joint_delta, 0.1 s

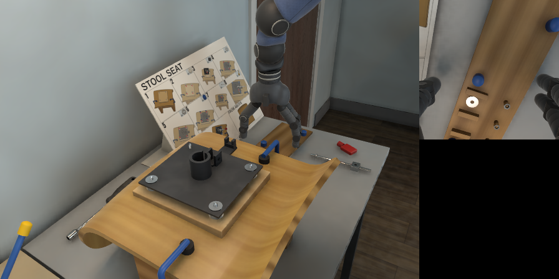R joints 23 125 -74 104 -39 22 -58, 205 -929 48, -2 1 -100, -80 61 2, 135, tips 0 -80 177, 15 76 179, -15 79 179. Torso joints 600. Base. Camera 601 -107 625, -21 -81 -54, -95 29 -7

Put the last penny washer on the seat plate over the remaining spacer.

R499502502501497508499517t500491500i500512500m500512499 B500500500
